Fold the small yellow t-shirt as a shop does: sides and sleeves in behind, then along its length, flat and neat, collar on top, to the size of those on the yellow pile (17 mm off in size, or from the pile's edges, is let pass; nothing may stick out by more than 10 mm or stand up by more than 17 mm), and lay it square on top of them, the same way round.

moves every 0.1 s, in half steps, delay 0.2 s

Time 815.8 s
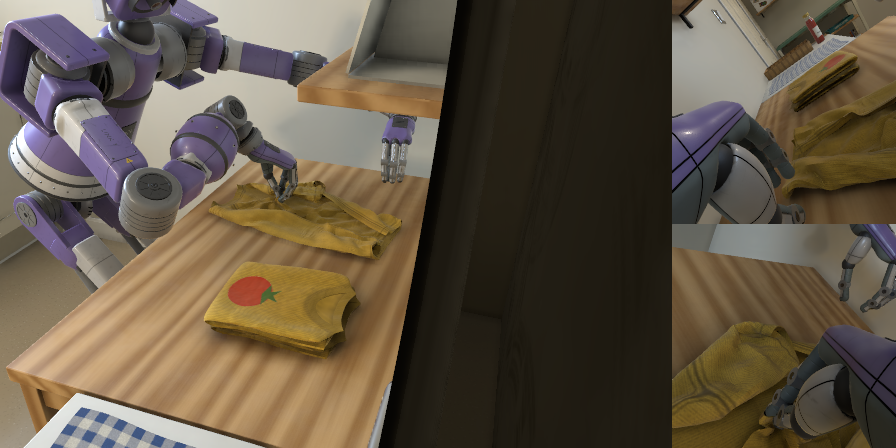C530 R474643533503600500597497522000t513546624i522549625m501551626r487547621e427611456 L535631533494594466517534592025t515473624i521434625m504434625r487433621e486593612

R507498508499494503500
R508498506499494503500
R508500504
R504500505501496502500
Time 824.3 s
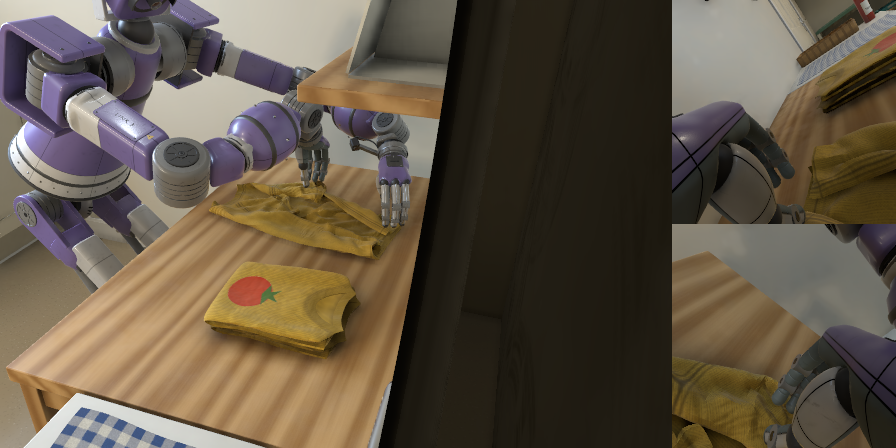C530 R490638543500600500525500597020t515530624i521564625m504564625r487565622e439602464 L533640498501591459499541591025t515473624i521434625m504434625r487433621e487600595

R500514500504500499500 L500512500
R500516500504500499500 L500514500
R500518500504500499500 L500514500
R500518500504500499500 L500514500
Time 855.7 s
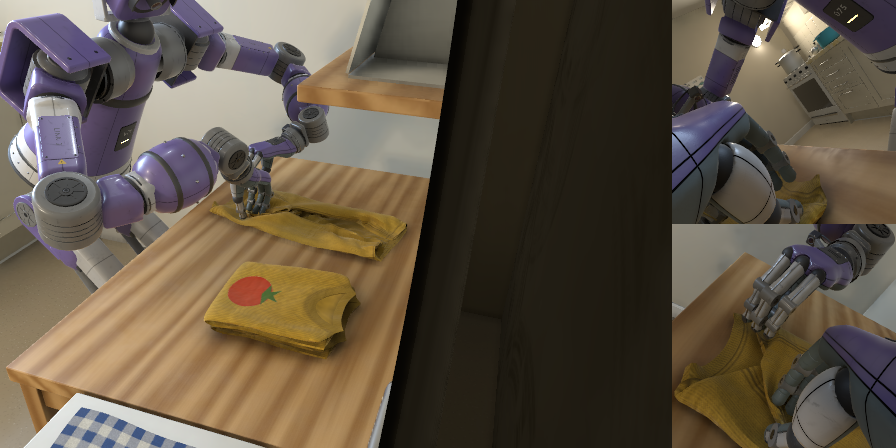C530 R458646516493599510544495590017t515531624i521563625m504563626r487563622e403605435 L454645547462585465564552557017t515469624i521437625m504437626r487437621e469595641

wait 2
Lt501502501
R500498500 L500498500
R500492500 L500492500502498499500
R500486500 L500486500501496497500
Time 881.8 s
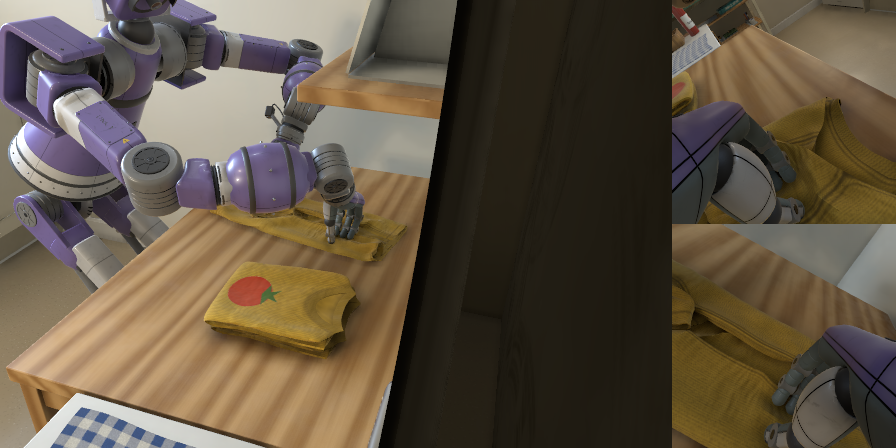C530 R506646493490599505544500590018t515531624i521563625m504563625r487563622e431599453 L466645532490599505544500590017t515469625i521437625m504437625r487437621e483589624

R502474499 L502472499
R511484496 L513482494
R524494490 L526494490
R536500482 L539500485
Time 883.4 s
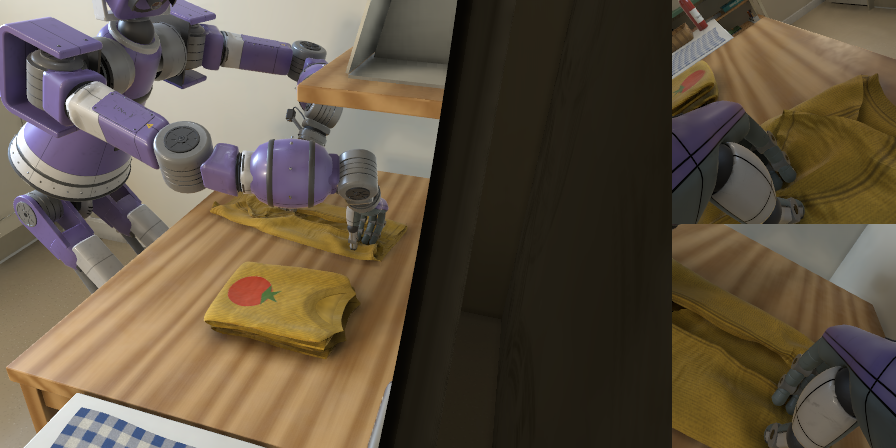C530 R517646488490599505544500590018t515531624i521563625m504563625r487563622e442594465 L479646527490599505544500590016t515469625i521437625m504437625r487437621e485589618

R500478500 L500478500t500501499
R500472500 L500472500
R498474501 L500470500
R500484500 L500482500
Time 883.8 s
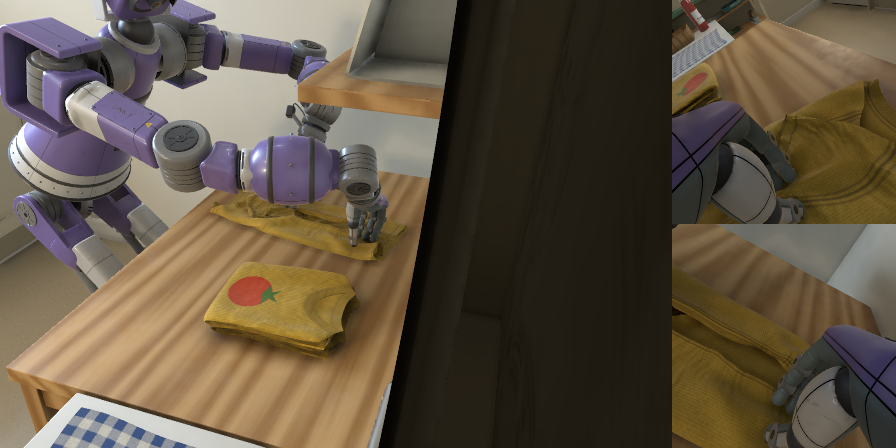C530 R517642488490599505544500590018t515531624i521563625m504563625r487563622e441593463 L478642528490599505544500590017t515469624i521437625m504437626r487437621e485587618

R500494500 Lt500500501
L500500500
hold
Rt500497500i500503500m500503500r500504500 L502500499t500502500i500497500m500497500r500497500
R502498499500502500500t500496500 L506498498500498500500t500503500i500496500r500496500
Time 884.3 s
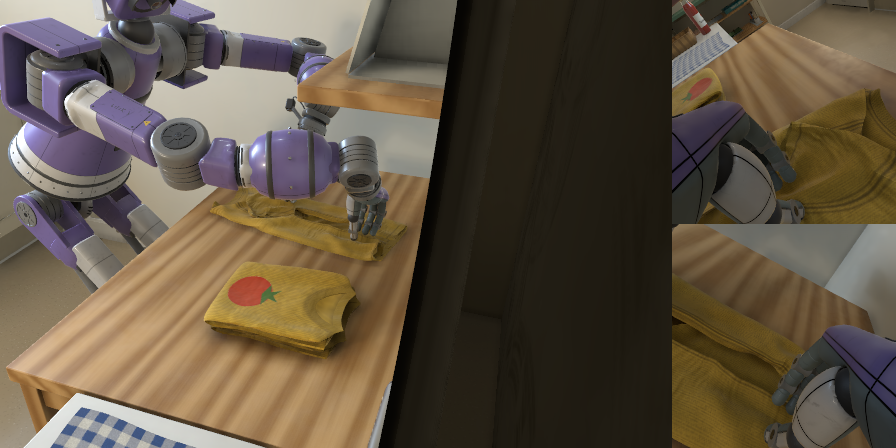C530 R517641488490599505544500590018t515531624i521563625m504563625r487563622e441592463 L478639528490599505544500590017t515470625i521437625m504437626r487437621e485586618

R503498497500506500500m500503500e498494492 L512498498500496500500
R503496495500510500500 L522496497500490500500
R504494494500514500500 L530494495500486500500
R506494492501518502500 L540490493500480500500
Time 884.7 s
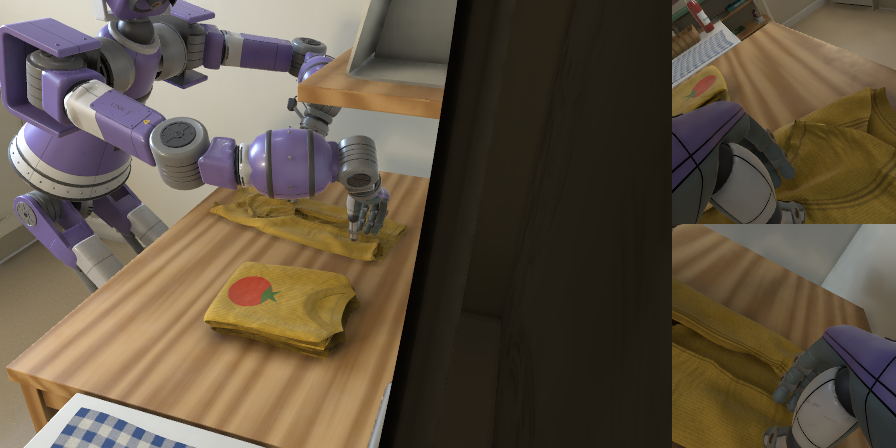C530 R518640487490599505548500588024t515527624i521566625m504566625r487567622e441592461 L481639527490599505540500592024t515472625i521434625m504434626r487433621e485586618

R508494491501522502500 L546490492501478502500
R507492489500526500500 L554490491501474502500e503488497
R507490489502528499500 L558488490500472500500e504486494
R509490489502530499500 L560488489500470500500e504492492
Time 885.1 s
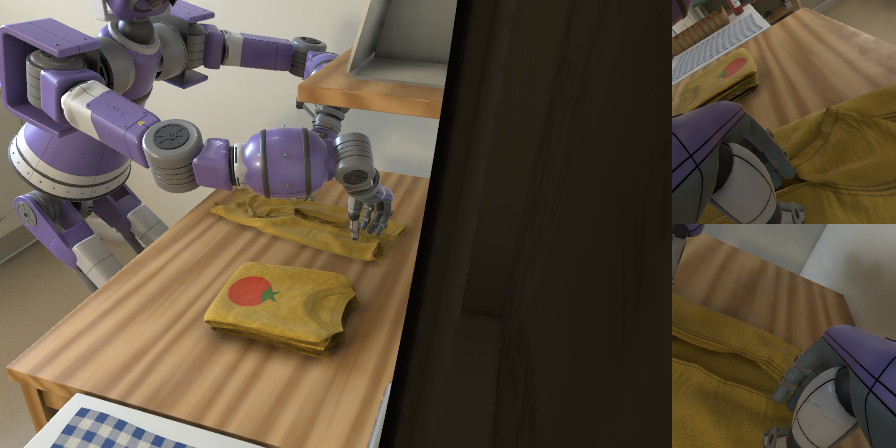C530 R519638485491599507561500579025t515527624i521566625m504566625r487567622e438592458 L491637525488599503525500597024t515473625i521433625m504434626r487433621e486585617

R511490488501530502500 L561488489500470500500e504492492
R508492487501532502500 L564488490500468500500e505488490
R509492489502530499500 L560490489500470500500
R508494487502530499500 L560492489500470500500
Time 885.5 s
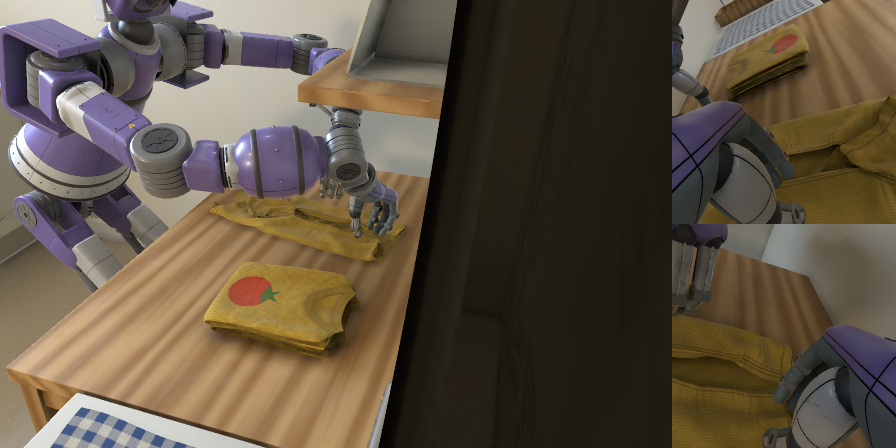C530 R521636483492599510578500563025t515527624i521566625m504566625r487567622e435592454 L504634523487599500502500600024t515473625i521433625m504434626r487433621e487583616

R507494489500530500500 L556492491500470500500
R508496491500528500500 L549494490498472501500
R506496494502526499500e492490488 L543496490500474500500
R504500494501524502500 L537500490500476500500
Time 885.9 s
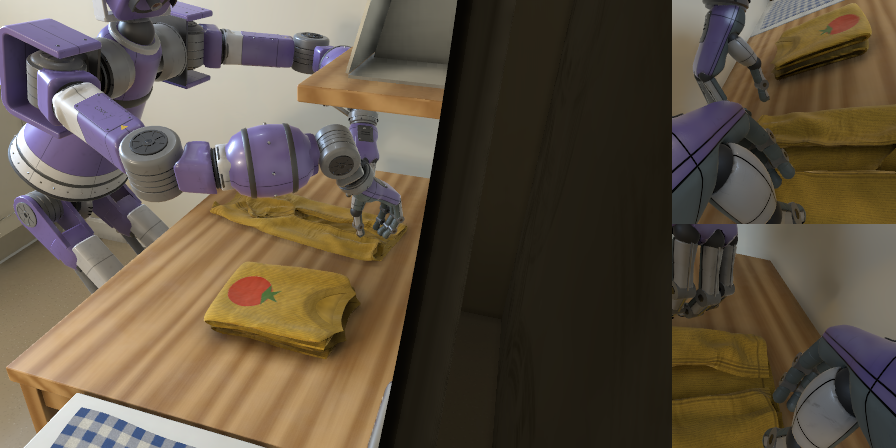C530 R523635481494599512590500544025t515527624i521566625m504566625r487567622e432592450 L516633521486599497480500598024t515473625i521433625m504434626r487433621e488582613

R506502494501522502500 L534502487500478500500
R508504498500522500500 L533506485500478500500
R508504498500524500500 L532506483500476500500
R506506498501524502500 L531508479500474500500
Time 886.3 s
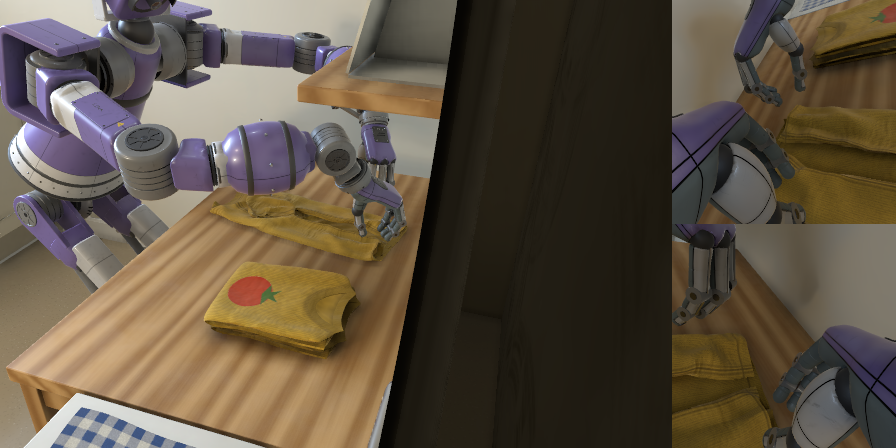C530 R524635480496599514596500527025t515527624i521566625m504566625r487567622e431590449 L524633518486599495463500593024t515473625i521433625m504434626r487433621e489581609

R506506500501524502500 L531510478503474501500
R506508500501526502500 L528512476503476501500e507492468
R506508500501526502500 L528512476500476500500
R506508500501524502500 L526512475500476500500
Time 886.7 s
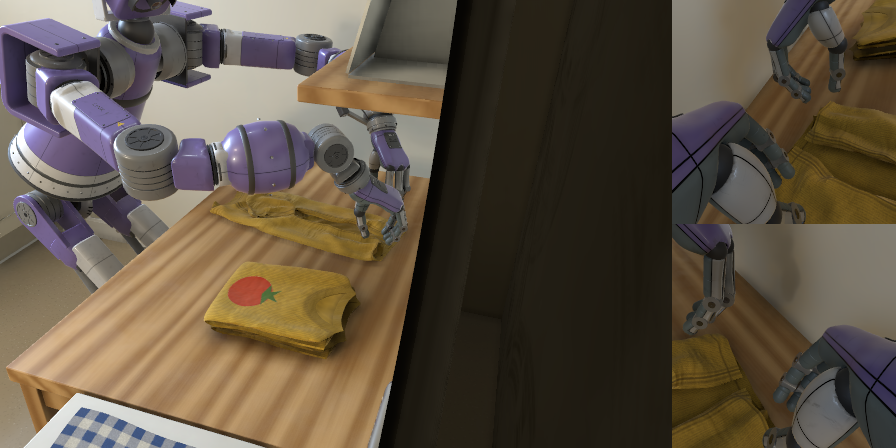C530 R526637480497599515600502509025t515527624i521566625m504566625r487567622e431590449 L531635513486599494446498584024t515473625i521433625m504434626r487433621e490580603

R507508502501522502500 L524512476503476501500
R507510502501522502500 L524512476503478501500
R505510503501520502500 L522512476501480502500
R503508503501518502500 L517512480500482500500
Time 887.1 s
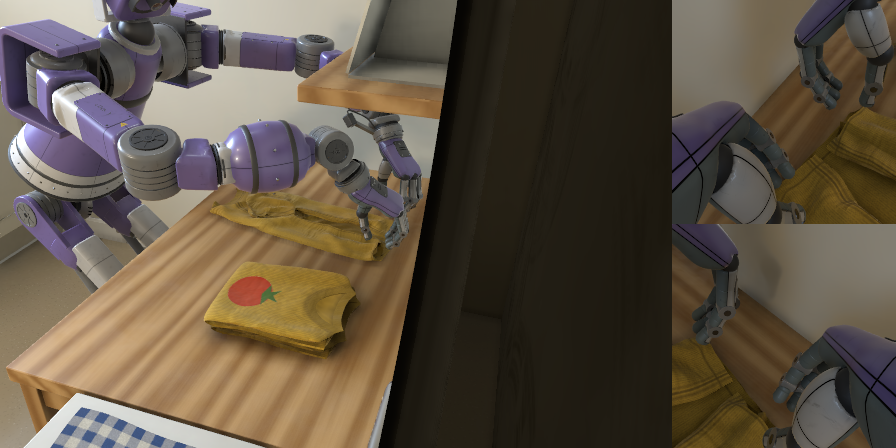C530 R527639480498599516600503491025t515527624i521566625m504566625r487567622e432591450 L537638508486599492432496573024t515473625i521433625m504434626r487433621e491581595

R504508501501516502500 L515512482500484500500
R504506501500514500500 L512510486501486502500
R503506501500510500500 L510508486501488502500
R501504502501508502500e503494503 L507504489500492500500
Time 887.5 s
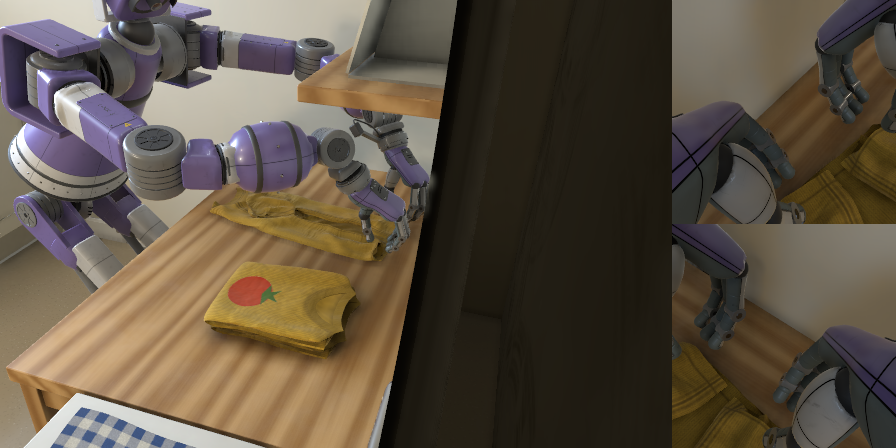C530 R528640480499599517598504479025t515527624i521566625m504566625r487567622e434592452 L540640504486599491424495564024t515473625i521433625m504434626r487433621e491582589

L504502494502496499500
hold
R500502500
L500500500
